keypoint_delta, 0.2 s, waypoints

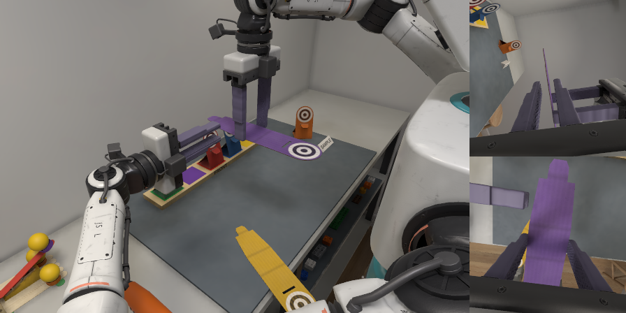R 35 302 596, 0 100 0, 64 0 77, 69. L -50 314 596, 64 0 77, 0 -100 0, 22. Base. Camera 1412, 0 53 84, 100 1 0

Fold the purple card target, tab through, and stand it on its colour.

R500500500504501506496501495 L508500510 B500500500
